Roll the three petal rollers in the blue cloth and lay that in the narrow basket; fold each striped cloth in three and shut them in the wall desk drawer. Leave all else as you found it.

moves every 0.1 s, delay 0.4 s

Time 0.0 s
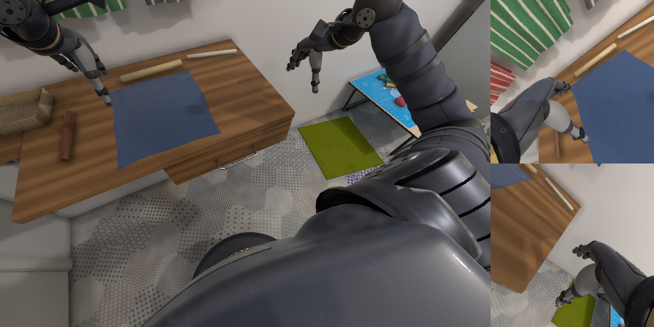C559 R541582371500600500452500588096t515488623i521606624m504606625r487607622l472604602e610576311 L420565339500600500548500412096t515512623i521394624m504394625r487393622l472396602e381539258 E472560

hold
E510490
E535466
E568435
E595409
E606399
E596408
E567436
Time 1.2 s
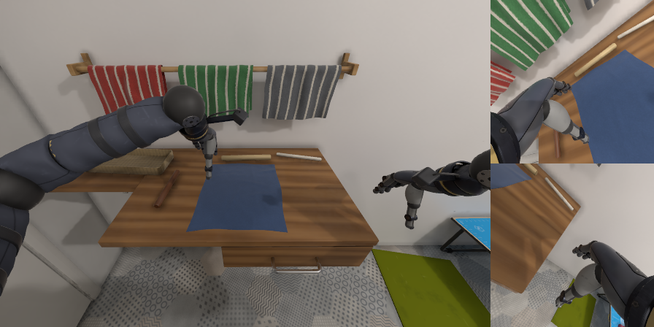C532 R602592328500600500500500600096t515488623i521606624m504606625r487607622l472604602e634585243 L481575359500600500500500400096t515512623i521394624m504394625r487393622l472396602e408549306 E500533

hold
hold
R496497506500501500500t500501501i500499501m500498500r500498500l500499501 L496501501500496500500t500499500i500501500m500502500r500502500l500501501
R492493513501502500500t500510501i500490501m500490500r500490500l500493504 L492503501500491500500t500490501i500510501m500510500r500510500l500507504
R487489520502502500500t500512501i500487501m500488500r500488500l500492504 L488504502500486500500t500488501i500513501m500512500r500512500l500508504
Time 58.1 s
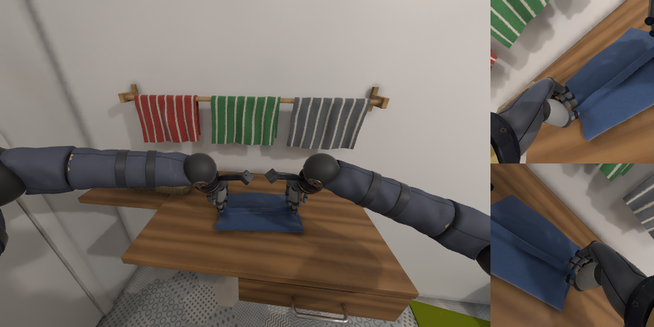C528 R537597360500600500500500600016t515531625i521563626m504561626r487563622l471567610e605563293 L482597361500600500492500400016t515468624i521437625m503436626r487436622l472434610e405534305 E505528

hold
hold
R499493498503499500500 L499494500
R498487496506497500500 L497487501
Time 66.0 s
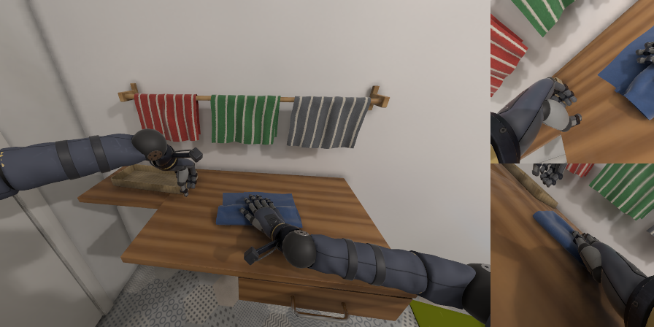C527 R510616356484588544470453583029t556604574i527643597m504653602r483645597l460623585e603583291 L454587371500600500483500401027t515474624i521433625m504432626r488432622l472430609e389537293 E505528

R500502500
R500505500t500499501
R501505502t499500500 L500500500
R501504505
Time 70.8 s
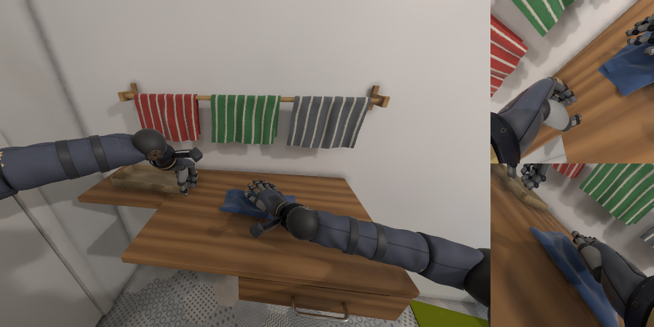C527 R514606363484588544470453583028t556604574i527640601m504653602r483645597l460623585e605576291 L454587371500600500483500401027t515474624i521433625m504432626r488432622l472430609e389536293 E505528

R511498476i500499500
R510498478i500503496
R508498481
R506498485
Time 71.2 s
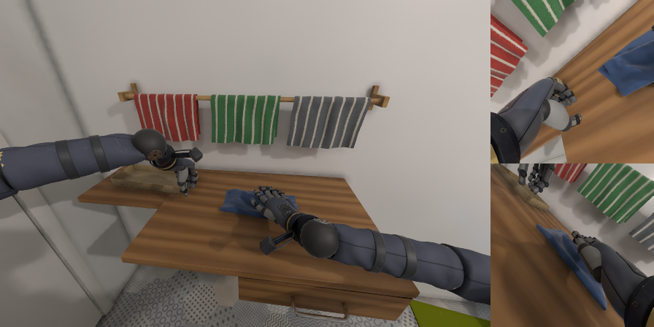C527 R519605351484588544470453583028t556604574i526641600m504653602r483645597l460623585e612575286 L454587371500600500483500401027t515474624i521433625m504432626r488432622l472430609e389536293 E505528

R504499491
Ri500499500
R500500499i501502497
Ri501503496
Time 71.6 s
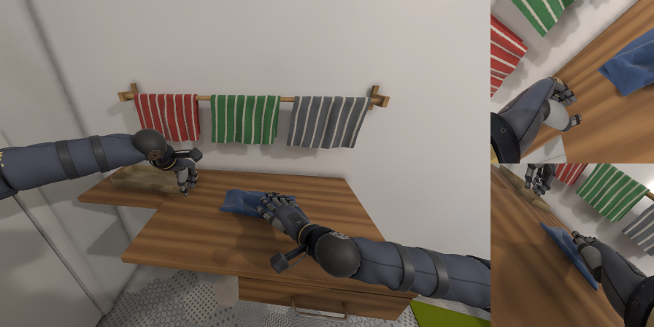C527 R523604343484588544470453583028t556604574i526641600m504653602r483645597l460623585e617575281 L454587371500600500483500401027t515474624i521433625m504432626r488432622l472430609e389536293 E505528

hold
R502498502500501500500
R507495507498502499500
R513491512496504499500i500503496
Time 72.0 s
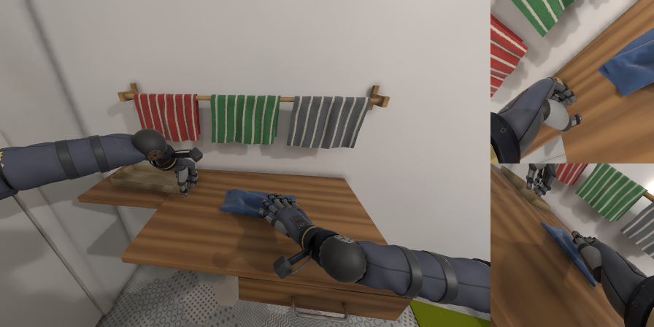C527 R523604342484588544470453583027t556604574i526640602m504653602r483645597l460623585e618575280 L454587371500600500483500401027t515474624i521433625m504432626r488432622l472430609e389536293 E505528

R518486516494506499500
R521484519493507498500
R522484520493507498500
R522484520493507498500e499481503
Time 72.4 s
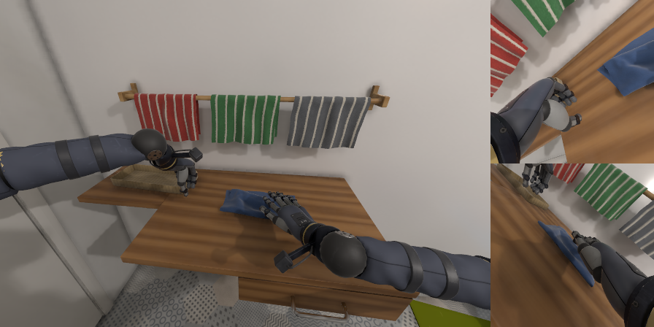C527 R526602345486590542472456585028t556604574i527640601m504653602r483645597l460623585e618573281 L454587371500600500483500401027t515474624i521433625m504432626r488432622l472430609e389536293 E505528

R522485521493507498500e498480504
R521486523491508499500 Le501498500
R520488525490509499500
R520489526489510499500
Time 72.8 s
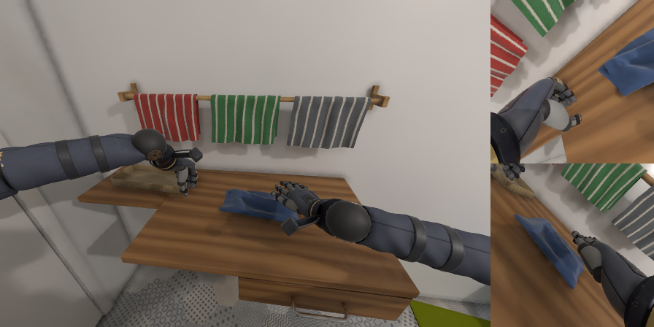C527 R536596353492594533480466592028t556604574i526640601m504653602r483645597l460623585e619565281 L454587371500600500483500401027t515474624i521433625m504432626r488432622l472430609e389536293 E505528

R521491526488510499500 L500500500500501500500
R520491526489510499500
R518493524490509499500
R515493520492507499500
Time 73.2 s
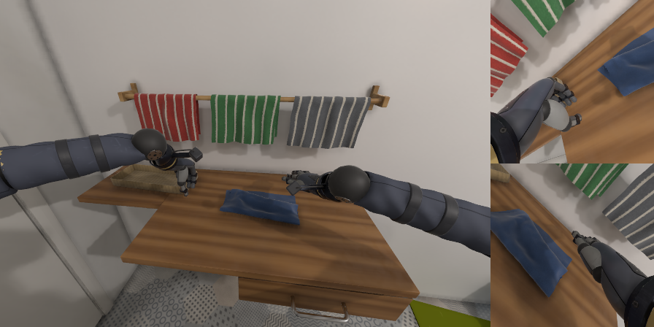C527 R545591363497598519492481598028t556604574i526640601m504653602r483645597l460623585e615559285 L454587371500600500483500401027t515474624i521433625m504432626r488432622l472430609e389536293 E505528

R511495515494505499500
R507496509496504500500
R504498504
hold
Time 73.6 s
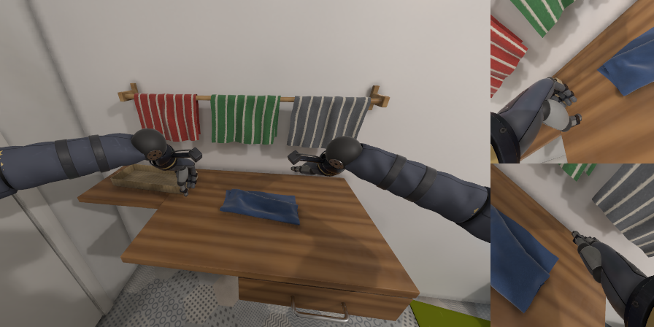C528 R553587373499600503505497600028t556604574i526640601m504653602r483645597l460623585e609555291 L454587371500600500483500402027t515474624i521433625m504432626r488432622l472430609e389536293 E505528

hold
hold
Rt502499501i500502498
Rt517484510i499495506m500495506r500499502
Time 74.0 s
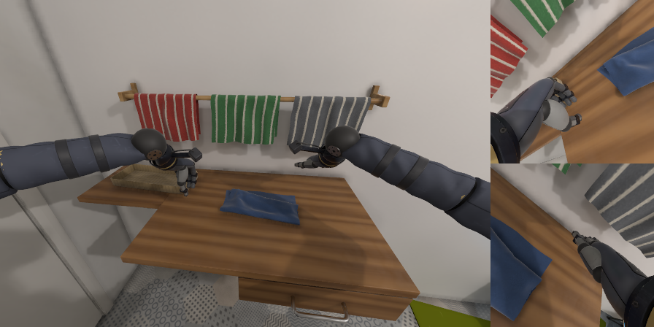C527 R555586375499600500509500600028t556604574i526640601m504653602r483645597l460623585e607554292 L454587371500600500483500402027t515474624i521433625m504432626r488432622l472430609e389536293 E505528

Rt522456528i497483515m500483515r501491509l501498503
Rt502427543i496472520m500469519r503480517l504495506
Rt461412541i496473517m500466516r504470519l508489511
Rt441427521m500472508r503478512l509488511
Rt454458505i499491504r502484507l506491508
Rt478481497r501492503l503496504
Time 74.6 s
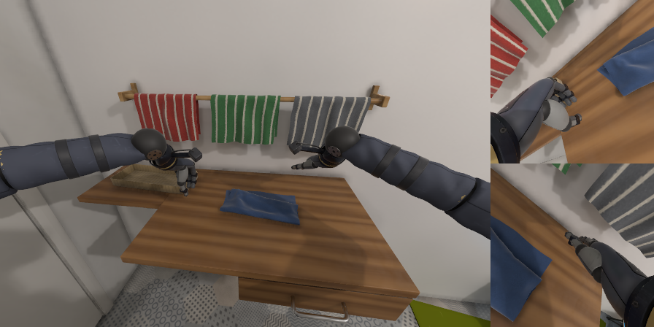C527 R555586375500600500508500600044t576576593i524629611m504641613r483639603l461622587e607554292 L454587371500600500483500402027t515474624i521433625m504432626r488432622l472430609e389536293 E505528

Rt492493498l502495503
Rt497508500i500493501m499492500r500490501l502491506 L503500501t500507500i500493500m500493500r500492500l500492500
R500501500t498515501i500488501m499487500r500486501l502490506 L508500502499500500500t500516500i500484500m500485500r500485500l500485500
R500501501t500513501i500487500m500488500r500487500l501490505 L514500504497501501500t500523500i500477500m500479500r500479500l500478499
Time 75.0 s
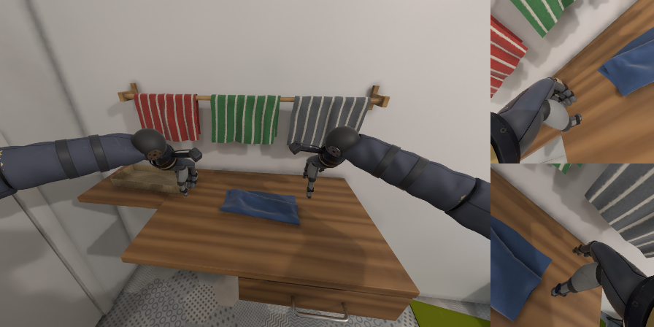C527 R555586375500600500508500600096t520492625i521605624m505607625r487611620l470609599e607554292 L454587371500600500483500402027t515474624i521433625m504432626r488432622l472430609e389536293 E505528

R500502502i500489499m500488500r500488500l500490504 L519500506496502501500t500524500i500475500m500476500r500480501l500478495
R500502502i500488500m500488500r500488500l500489502 L523500507496502501500t500522499i500478499m500476500r500479500l500482493
R500502502t499502498i500488500m500488500r500488500l500489501 L523500508496502501500t500515498m500484499r500486499l500489495
R500502501t499508499i500494500m500490500r500494500l500495500 L524500508496502501500i500495499r500490499
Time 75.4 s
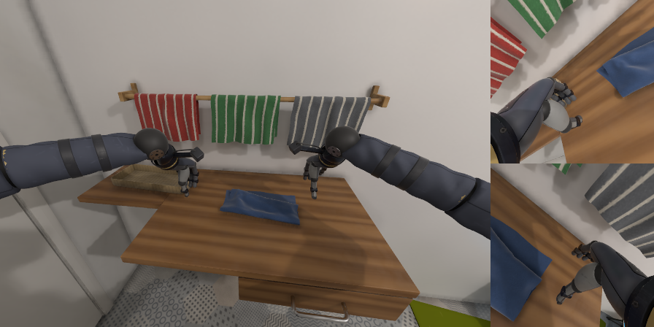C527 R555587375500600500508500600087t515496624i521597626m504599625r487599622l472599605e607554292 L455587372500600499482499402041t515481625i521425625m504425626r488424622l472422609e390536294 E505528

R500502501t500510500i500496500m500495500r500495500l500496500 L524500508496502501500
R501502502t500501500i500499500m500499500 L524500507496502501500
Rt501506500i500494500m500497500 L523500507496502501500
R500501501t500504500i500499500m500499500r500499500 L523500507496502501500e527496512
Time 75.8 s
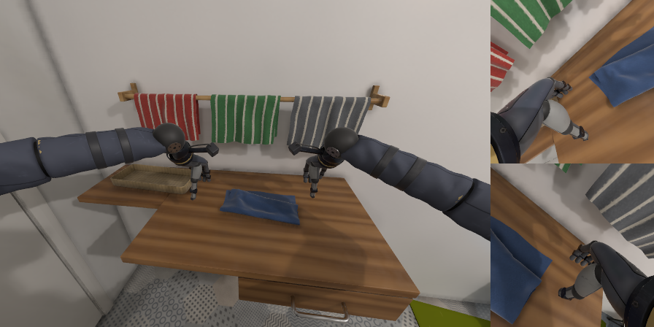C527 R555587376499600500508500600063t515504625i521581625m504583625r487583622l473584609e607554292 L464587374498600493480493402096t515510624i521395625m504396626r488398622l472397603e399534300 E505528

R500502501t500505500m500499500 L523500508496502501500
R500502502 L524499508496502501500
R500502502 L524501508496502501500
R500502502 L523500507496502501500
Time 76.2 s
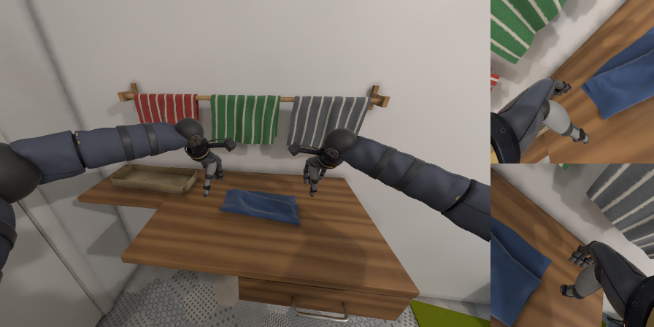C527 R555588377500600500508500600048t515513625i521576625m504577625r487578622l473580609e606555293 L476587378496599486477485404096t515512623i521395624m504394625r488393622l472395602e413533308 E505528

L520500506496502501500
R500501501 L517500505497502501500
L513500504
L509500503499501500500
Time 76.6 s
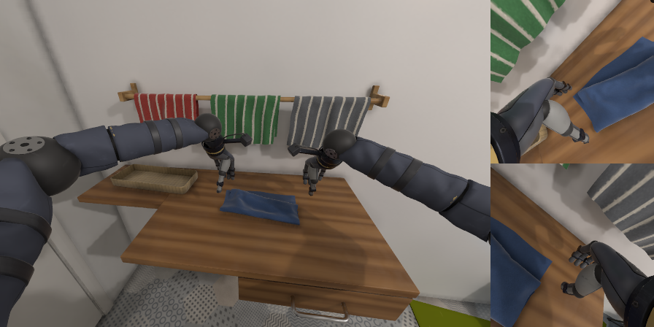C528 R555589377500600500508500600046t515516625i521577625m504577625r487578622l473580609e606555293 L486587381494598480474479406096t515512623i521395624m504394625r488393622l472395602e425534313 E505528

R500500500
L501500500500500500500
hold
hold
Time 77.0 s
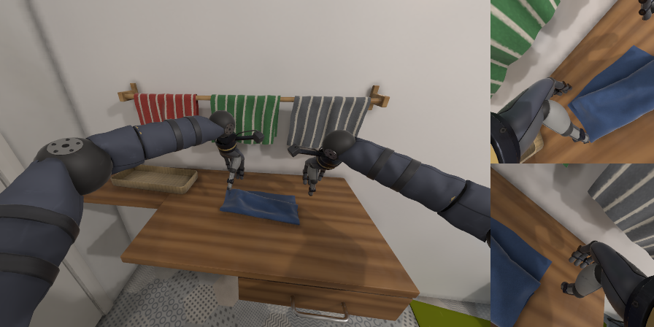C528 R555590378500600500508500600046t515516625i521577625m504577625r487578622l473580609e606555293 L493587383493597476472475407096t515512623i521395624m504394625r488393622l472395602e433536315 E505528

hold
hold
hold
hold
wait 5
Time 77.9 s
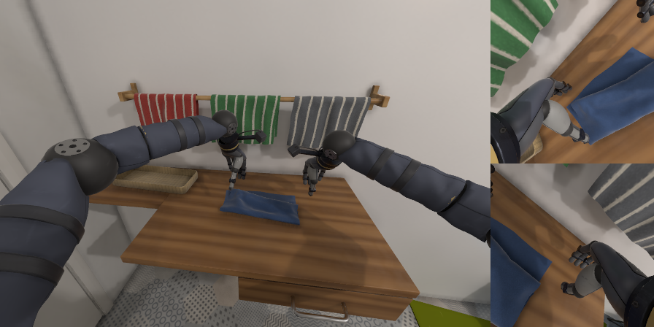C527 R555590378500600500508500600046t515516625i521577625m504577625r487578622l473580609e606555293 L493587383493597475472474408096t515512623i521395624m504394625r488393622l472395602e433536315 E505528

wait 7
L502502499
L504504499
L506507498
L507508497
L507509496
L507509496
L506511497
L504512498
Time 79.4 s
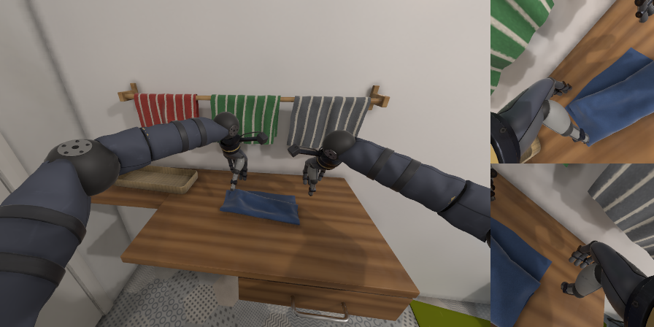C527 R555590378500600500508500600046t515516625i521577625m504577625r487578622l473580609e606555293 L495590383493597475472474408096t515512623i521395624m504394625r488393622l472395602e434537315 E505528

L501511497
L499509495
L498506491500499500500
L498503488
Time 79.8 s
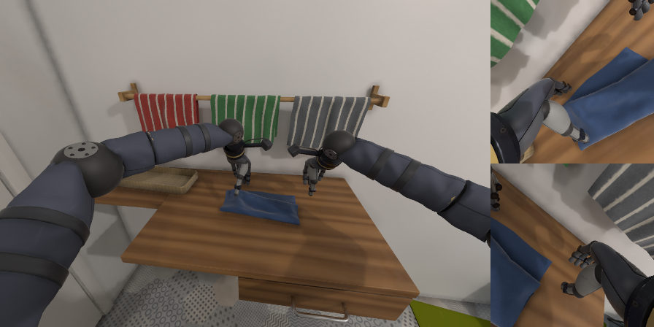C527 R555590378500600500508500600046t515516625i521577625m504577625r487578622l473580609e606555293 L498594381493597475472474408096t515512623i521395624m504394625r488393622l472395602e435538316 E505528

L499500487500498500500
L499499488
L498499488500499500500
L498500487500499500500
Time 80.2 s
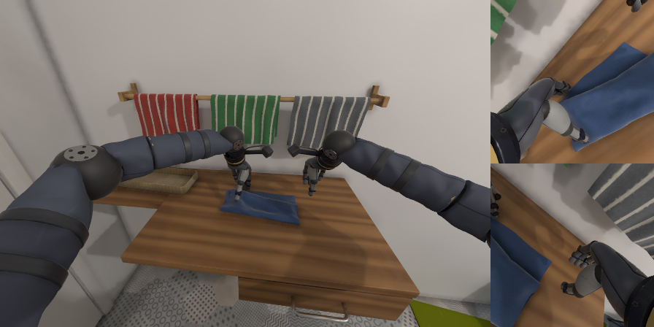C527 R555590378500600500508500600046t515516625i521577625m504577625r487578622l473580609e606555293 L498597379493597475472474407096t515512623i521395624m504394625r488393622l472395602e433539316 E505528

L499500487
L499500487500499500500
L499500487499499500500
L498500488499499500500
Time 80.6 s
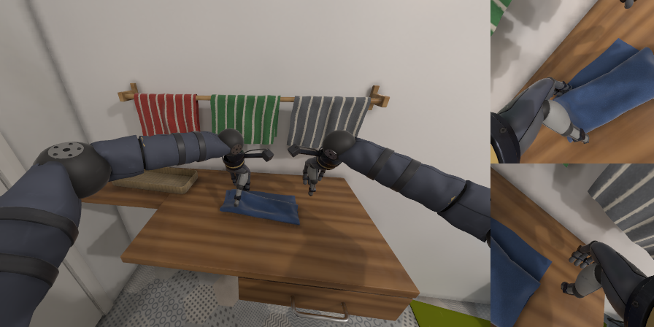C527 R555590378499600500508500600046t515516625i521577625m504577625r487578622l473580609e606555293 L497597374493597475474474407096t515512623i521395624m504394625r488393622l472395602e429537314 E505528

L498500488500498500500
L498500488e495494497
L499499488e496493497
L499499489499499500500
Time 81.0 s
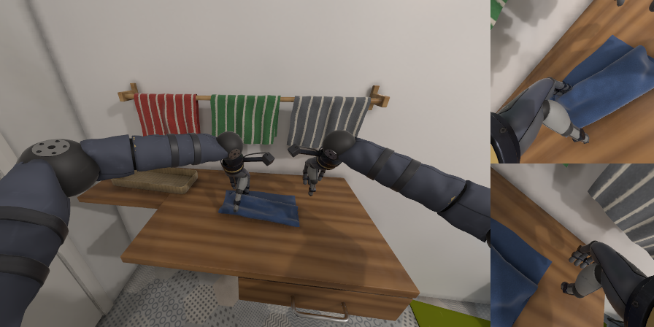C527 R555590378499600500508500600046t515516625i521577625m504577625r487578622l473580609e606555293 L496597367494597475476474406096t515512623i521395624m504394625r488393622l472395602e425535313 E505528

L499500492
L499500495
L500500497
hold
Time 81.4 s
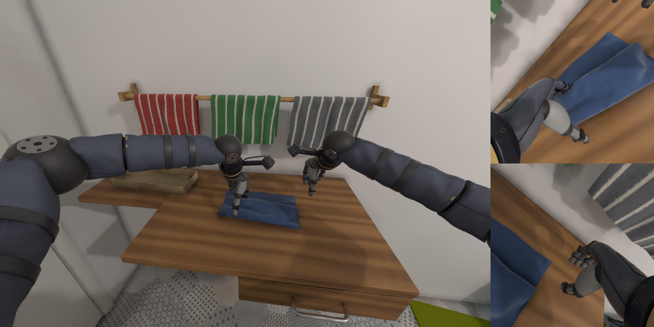C527 R555590378499600500508500600046t515516625i521577625m504577625r487578622l473580609e606555293 L496597362494597475477475406096t515512623i521395624m504394625r488393622l472395602e423533312 E505528

hold
hold
hold
hold
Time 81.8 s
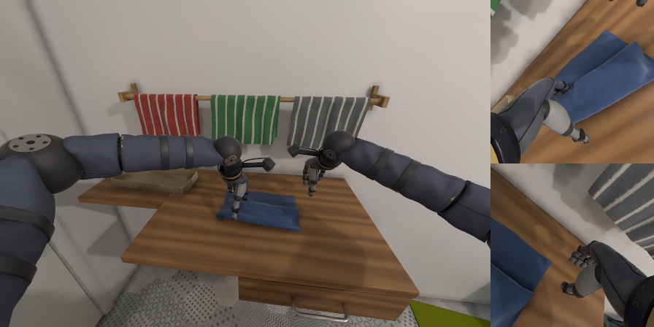C527 R555590378500600500508500600046t515516625i521577625m504577625r487578622l473580609e606556293 L496598360494597474478474406096t515512623i521395624m504394625r488393622l472395602e422533311 E505528

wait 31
L499500498500499500500
L499500495501498500500
L498500492501498500500
L497500491500497500500
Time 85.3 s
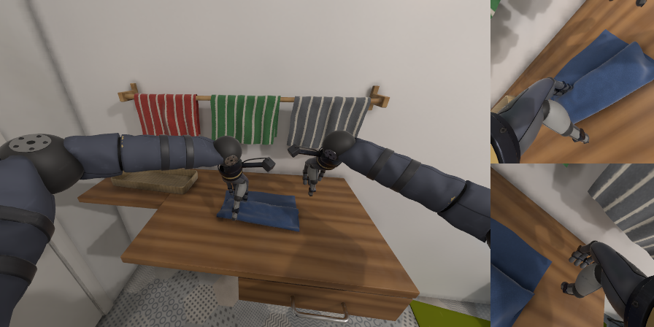C527 R555590378500600500508500600046t515516625i521577625m504577625r487578622l473580609e606556293 L496598360494596474478474406096t515512623i521395624m504394625r488393622l472395602e422533311 E505528

L497500491499497500500
L498500491500497500500
L498500491500497500500
L498499491500497500500
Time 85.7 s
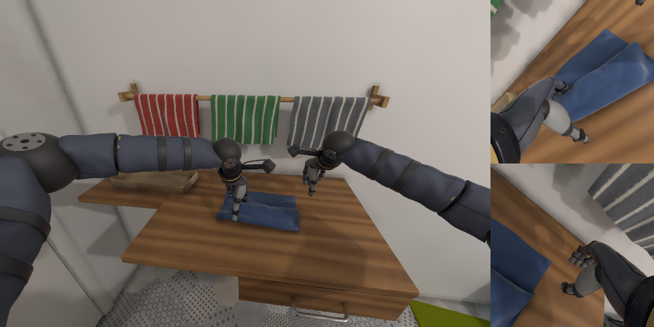C527 R555590378500600500508500600046t515516625i521577625m504577625r487578622l473580609e606556293 L495598358495597475481475405096t515512623i521395624m504394625r488393622l472395602e421532311 E505528

L498499493
L498500496500499500500
L499500498
hold
